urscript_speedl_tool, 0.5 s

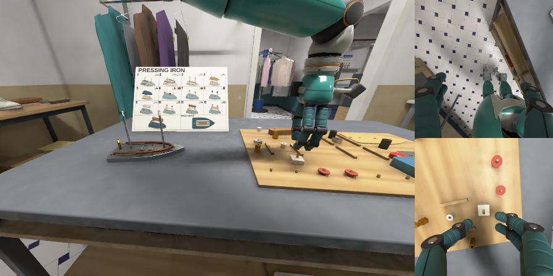R 229 137 315, -1 100 0, -25 0 -97, 39, tips 0 -29 145, 12 27 147, -12 28 147. L -277 -96 -71, 0 100 0, 62 0 78, 126, tips 0 75 145, 12 -74 147, -12 -74 147. Base. Head -52 23. Camera 212, 0 39 92, 100 0 0

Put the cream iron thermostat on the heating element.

speedl(in_tool([0.018, -0.003, 0.003, -0.01, 0.01, 0.01]), a=5) # right
rq_move(175) # right
set_thumb([0.000, 0.000, 0.000]) # right
set_index([0.000, 0.000, 0.000]) # right
set_middle([0.000, 0.000, 0.000]) # right
speedl(in_tool([0.000, 0.000, 0.000, 0.00, 0.00, 0.00]), a=5) # left
rq_move(0) # left
set_thumb([0.000, 0.000, 0.000]) # left
set_index([0.000, 0.000, 0.000]) # left
set_middle([0.000, 0.000, 0.000]) # left
set_base([0.000, 0.000, 0.000])
set_head([0.00, 0.00])
